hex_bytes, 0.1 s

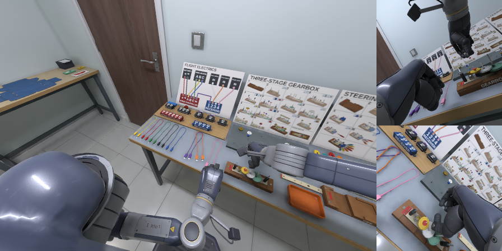R 262 486 280, 1 100 2, 21 -2 98, 10, tips 18 29 106, 18 65 108, 6 43 74, -10 41 66, -21 39 60. L 130 503 234, 39 65 66, -19 75 -63, 0, tips 21 -44 80, 18 -48 125, 6 -43 74, -10 -40 66, -22 -38 60. Base. Camera 573, 0 70 71, 100 0 0

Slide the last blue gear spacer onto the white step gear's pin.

7C48F481C7F6803797E5B800800800800800800800800800800800800800800800800800800800800800FFF800800800800800800800800800800800800800800800800800800
